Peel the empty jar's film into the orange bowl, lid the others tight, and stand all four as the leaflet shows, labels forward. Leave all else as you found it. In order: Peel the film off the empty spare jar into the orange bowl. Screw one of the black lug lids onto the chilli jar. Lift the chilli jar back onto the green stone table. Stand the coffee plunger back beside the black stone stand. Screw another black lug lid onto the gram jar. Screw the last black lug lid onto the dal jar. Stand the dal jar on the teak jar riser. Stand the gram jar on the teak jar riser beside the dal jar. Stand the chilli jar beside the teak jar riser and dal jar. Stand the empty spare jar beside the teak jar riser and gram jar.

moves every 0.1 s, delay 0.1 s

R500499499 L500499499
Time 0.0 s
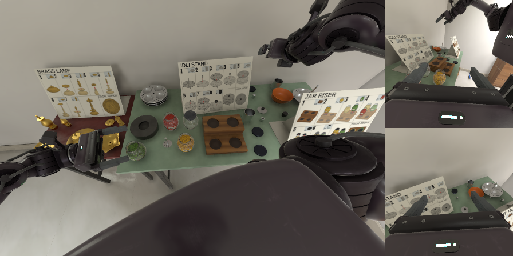C556 R575561377522550584597498476110e616525270 L445595302594507533534496406110e379582199 E473556

R500497499 L500497499
R500490498e500491502 L500490499e500491501
R500481498e500482501 L500482498e500482501
R501476498e500478502 L500476498e500479501
R501474498e500479502 L500474498e500479501
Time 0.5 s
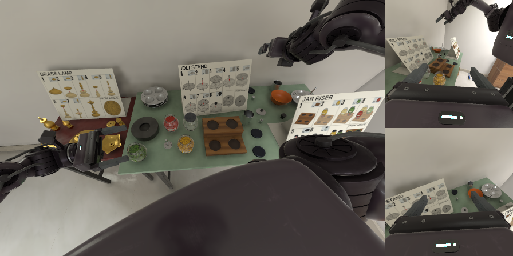C556 R575560376522550584597498476110e616526270 L445594302594507533534496406110e379583199 E473556

R500475499e500479503 L500476499e500479501
R499480499e500479503 L500480499e500480501
R500487499e500480502 L500487499e500482502
L500495499
hold
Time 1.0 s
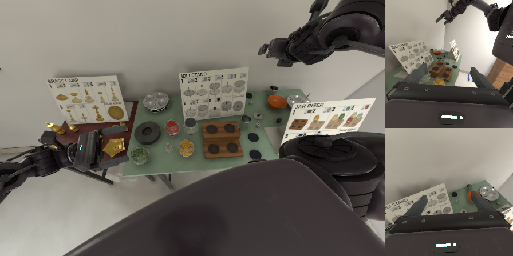C556 R575561377522550584597497476110e616525270 L444595302594507533534496406110e379583199 E473556

R500499499
hold
hold
hold
R499502498500500501500
R496508498498500503500e503507506
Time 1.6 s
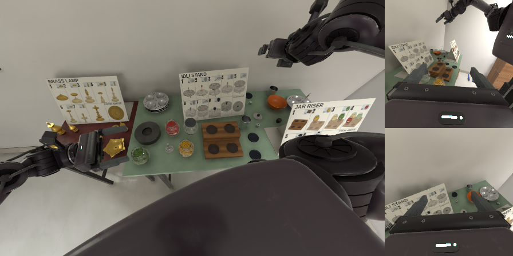C556 R575561377522550584597498476110e616525270 L444595302594507533534496406110e379582199 E473556

R492517498496499506500e504514510
R487525499494498509500e505519512
R480532498492497511500e504522517 L501499499
R471537496490496513500e503526522
R462539494489494513500e501528526
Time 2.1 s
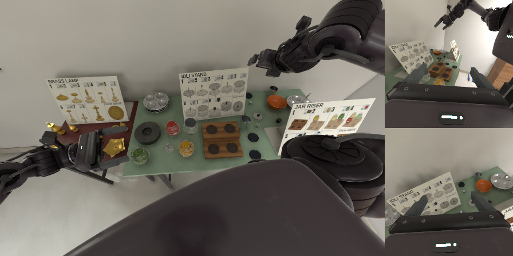C556 R567575376510562578597511479110e618533275 L445595302594507533534496406110e379582199 E473556

R453539492488492513500e498528530
R447537489488491512500e494526534
R444533486488490510500e490521538
R444529482488489507500e487516538
R447524480489488504500
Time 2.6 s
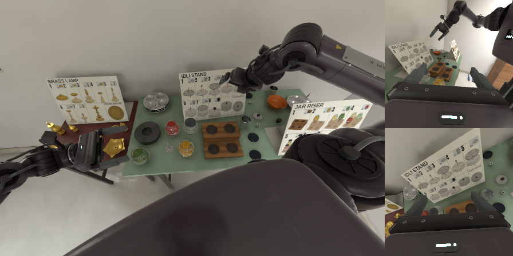C556 R539595371484578561596528490110e616547292 L445595302594507533534496406110e379582199 E473556

R452520479490488502500
R460516479491490500500e482502531 Le500500501
R469513481493491499500e481497527
R474510482494492498500e482493524
R482509486496494497500e485494518
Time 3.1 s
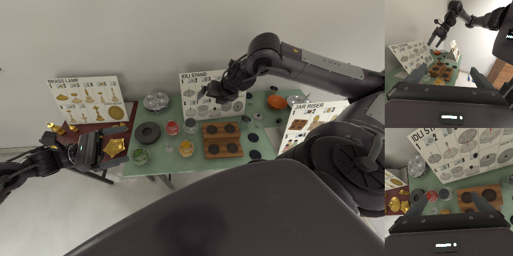C556 R517606360473586542596528504110e607550309 L445595302594507533534496406110e379582199 E473556

R489505491498496497500e489495512
R495502494498497498500e494497507
Re497498503
R500500498
hold
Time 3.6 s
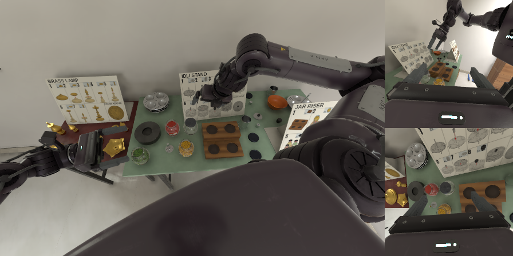C556 R513607357474589537596525509110e602547314 L445594302594507533534496406110e379582199 E473556

hold
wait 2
R501499498
R501498498
hold
hold
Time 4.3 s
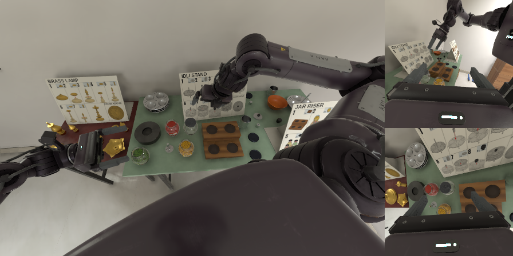C556 R513607356474589537596525509110e602547314 L445594302594507533534496406110e379582199 E473556

R493516497499499501460 L510511512499499502460
R486533494498499502460 L519523526498499505460
R483542494495497503460 L524529534497498509460
R481544494493496504500 L525531536496497512500
R481545491493495504500 L526532535495497513500
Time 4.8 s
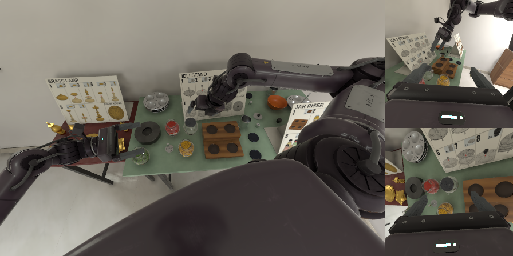C556 R506622355470590531595528510108e600549317 L453605314592517535536496407105e381588210 E473556

R481544490494495505460 L525532534495496513460
R483538492496497504460 L525532534495495514460
R487531494498498502468e486508511 L524532535495495514460
R492517496499499501500e490503508 L524531535496496513460
L524532535496495513460
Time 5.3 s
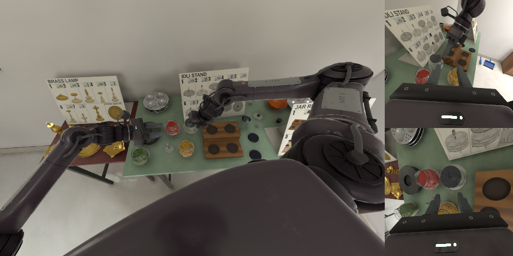C556 R497644351463591521593534513039e593555323 L467623334583542538543496410033e388594233 E473556

R500499499 L523532535496495513500
L523530534496495512500
L521527531497496509500
L517522526499497506500
L508512514500498503500
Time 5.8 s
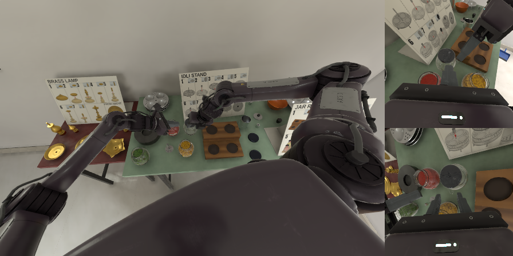C556 R497644351463590521593535513040e592555323 L480640353570560539549499413000e401594255 E473556

hold
L498499498
hold
hold
hold
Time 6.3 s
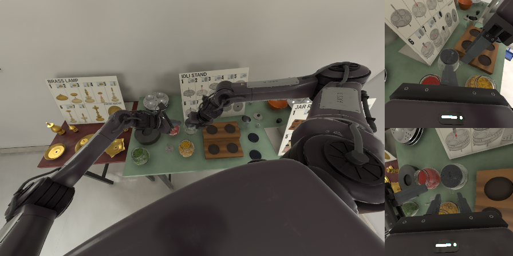C556 R497644351463590521593535513040e592555324 L481642355568561540550500414000e405594258 E473556

hold
R500499499 L500498498
R500499499
hold
hold
R497511499500501500500 L498500499500501500500
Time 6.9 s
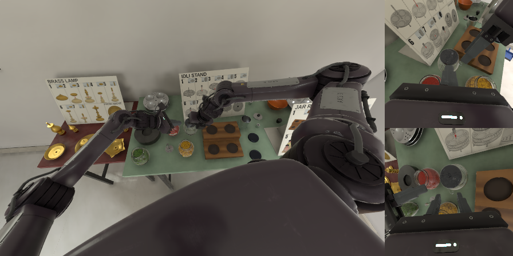C556 R497644351463590521593535513040e592555323 L481642355568561540550500414000e405594258 E473556

R495523500500502500500 L497500500500502500500
R494526500500502500500 L497499500500502500500
R495522500500502500500 L498499500500502500500
R498513498 L499499499
R500503498
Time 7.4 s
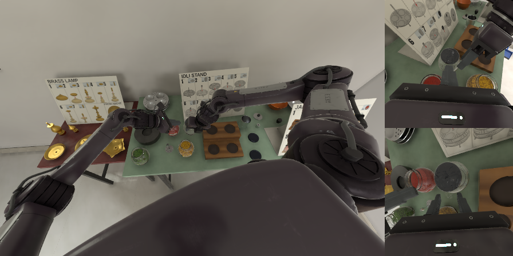C556 R495654351464591522593535510040e588559326 L480642356569562538548500412000e405592259 E473556

hold
R499498499500500500460
R499499499
L499499499
hold
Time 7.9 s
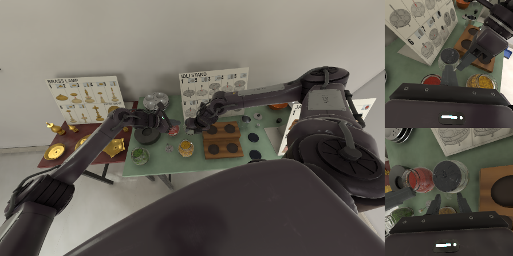C556 R495655351464591522593535510040e587560326 L480642356569562538548500412000e405592260 E473556

hold
hold
hold
hold
R500498499
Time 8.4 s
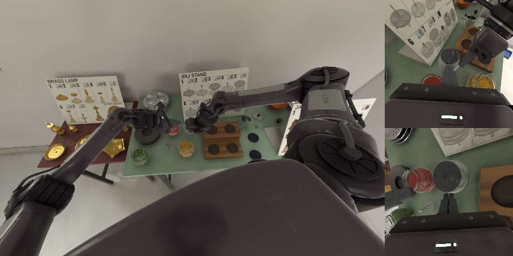C556 R495655351464591522593535510001e588560326 L480642356569562538548500412000e405592260 E473556

R500494500
R499489502
R499487503
R499487503
R500488502
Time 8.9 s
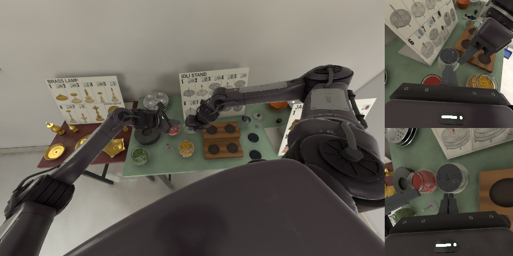C556 R495651353464591522593535510001e588558326 L480642356569562538548500412000e405592260 E473556

R500487503
R500487504
R499488504
R499488504
R499488505 L501500499
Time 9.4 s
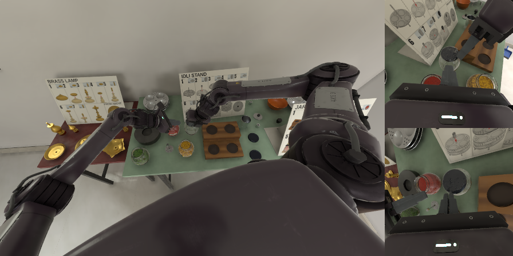C556 R494645355464591522593535510001e589556325 L480642356569562538548500412000e405592260 E473556

R500492510 L507503500
R499496516e493497505 L515506502
R499499518e491497506 L522507505
R499500517 L526505506
R499501514 L526504505
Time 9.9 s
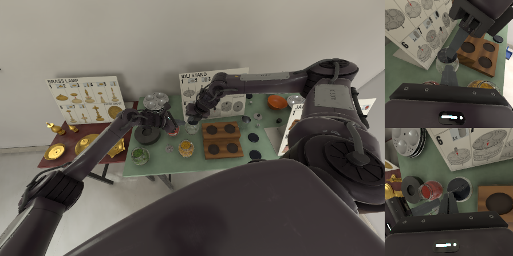C556 R494643363464591522593535510001e587555327 L488645358569562537547500412000e410593262 E473556

R499501510 L522503504
R499501506501500500500 L513505502
R499501505 L504506500
L501505499
L499506498
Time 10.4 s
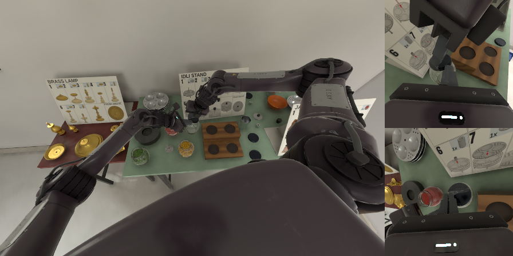C556 R494644369464590522593535510001e585555328 L496647360570561538547501412000e416594266 E473556

L499506498
R500500500 L499506499
hold
hold
L498503497
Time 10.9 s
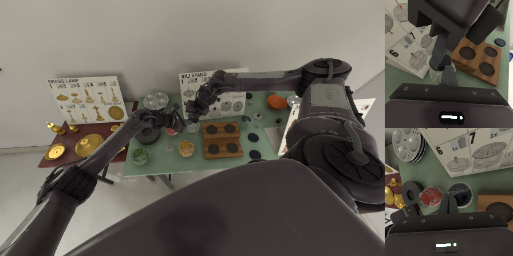C556 R494644369464590522593535510001e585555329 L496648361570560538547501412000e417594267 E473556

L497500496
L495499494
L494499492
L493498491
L493497491
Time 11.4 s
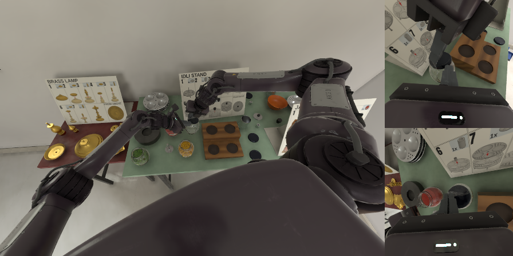C556 R494644369464590522593535510001e585555328 L494648358569561538548500412000e414594264 E473556

L494497491e496503495
L494497492e496503495
L496498495e498501498
hold
L500499498
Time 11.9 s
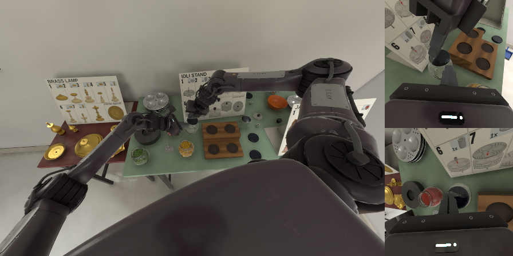C556 R494644369464590522593535510001e585555328 L492646355569562538548500412000e411596261 E473556

hold
hold
hold
hold
L499499499
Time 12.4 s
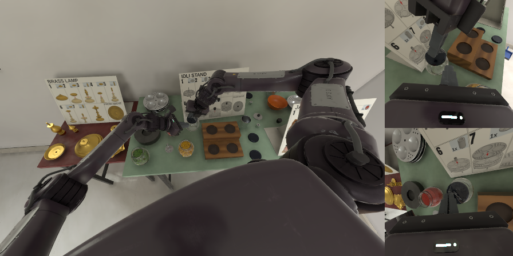C556 R494644369464590522593535510001e585555328 L492646355569562538548500412000e411596261 E473556

hold
L499499502
R502500499 L500498510
R504500500 L500498516
R505500502 L501498518
R505500502 L503499517
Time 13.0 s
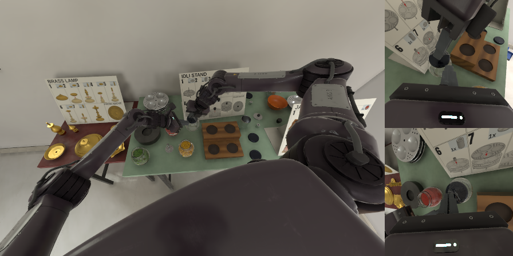C556 R494644369464590522593535510001e586555328 L492646359569561538548500412000e414594265 E473556

R506499503 L505499514
R506499503 L506500510
R505499502 L506502506
R503500501 L504502503
L502502501
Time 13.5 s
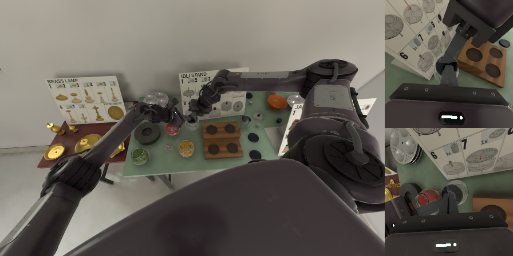C556 R498644371464590522593535510001e587555326 L494647367569562537547500412000e421590271 E473556

R500499499 L500503499
L500504498
hold
L499504497
hold
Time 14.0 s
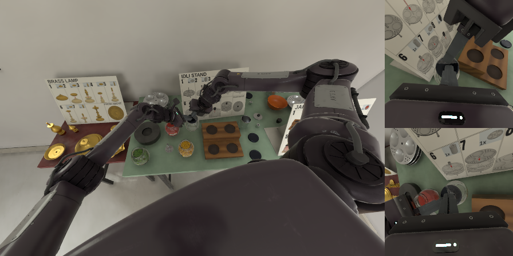C556 R498644372464590522593535510001e587555327 L495648368570561538548500412000e422590272 E473556

hold
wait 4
R504498502 L499507498
R509497506 L499509498
R511497508
R512498508
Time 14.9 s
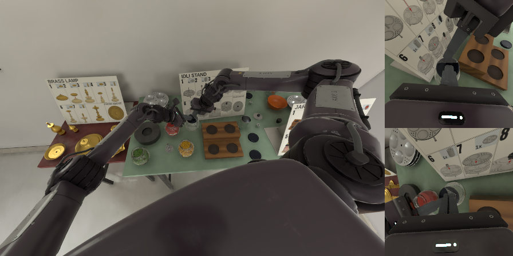C556 R501644374464590522593535510001e588555326 L495648369570560538548501412000e423590273 E473556

R512498507 L498509496
R511498507
R511497508
R511495508
R510491507
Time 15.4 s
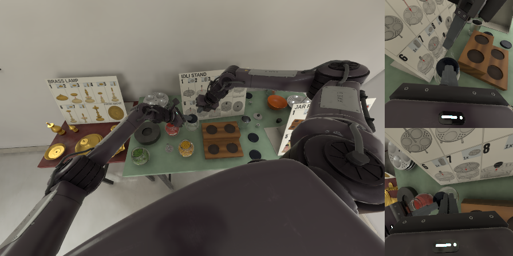C556 R506643378463590522593535510001e591555325 L495648369570560539547501412000e423590273 E473556

R510486506
R509481506
R507478505
R506478503
R505481503e502493500
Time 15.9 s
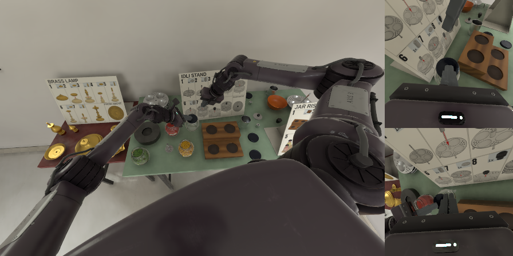C556 R512634382463590522593535510001e594553322 L495648369570560539547501412000e422590273 E473556

R503489502e500495501
Re499499502
hold
hold
R499499499
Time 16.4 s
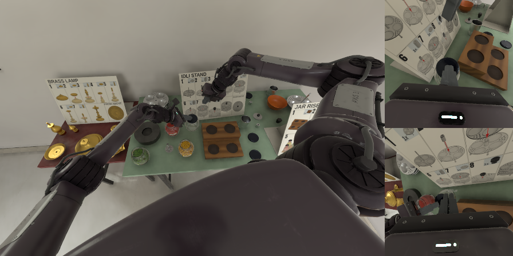C556 R513630383464590522593535510001e595551321 L495648369570560539547501412000e423590273 E473556

hold
R499497499 L498508496
R500486500 L498501496
R500475500 L497493496
R499471498 L492484494
R499474497 L485478490
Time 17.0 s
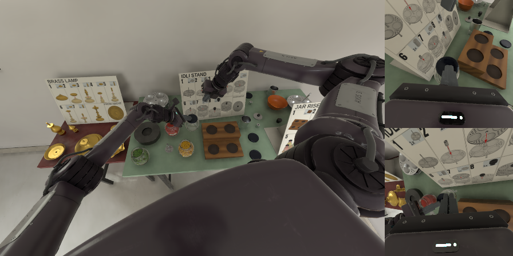C556 R513624383464590522593535510001e596550320 L495647368570561538548500412000e421590272 E473556

R500484497 L479475486
L477474485
L481478488
L487485492
L494491496
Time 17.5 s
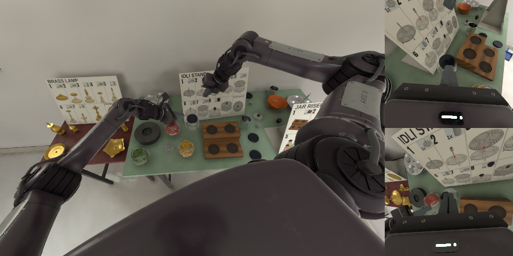C556 R513617383464590522593535510001e596548320 L485634362569562538548500412000e409588266 E473556

L498497497
hold
hold
hold
hold
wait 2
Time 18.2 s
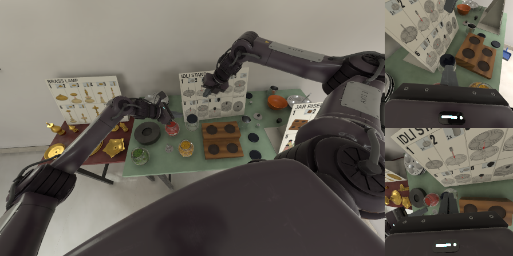C556 R513617382464590522593535510001e596548320 L483632361569562538548500412000e407587265 E473556

hold
L499499498 B500498498
B500491492
R500499499 B500481484
B499472475
B498464467
B498457461
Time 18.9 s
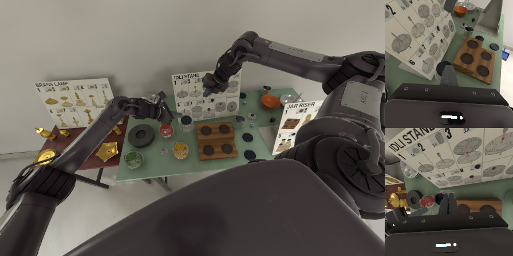C556 R514617383464591522593534510001e598548321 L484632361570561538548500412000e409587266 E473556

B498452457
B497448455
B497446453
B497447453
B497449454
